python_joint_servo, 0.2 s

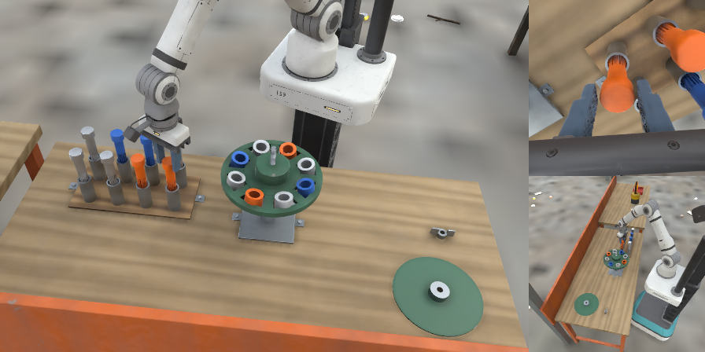R joints 18 37 102 0 41 -9, 574 -166 171, 0 0 -100, -16 -99 0, 38. Torso joints 523. Base. Camera 1255 348 992, -65 -25 -72, -41 91 4
arm.servo_j([0.313, 0.645, 1.786, 0.002, 0.712, -0.150])
arm.gripper.move(0.038)
torso.move(0.523)
base.move(0.000, 0.000, 0.000)

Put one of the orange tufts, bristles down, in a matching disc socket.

arm.gripper.move(0.020)
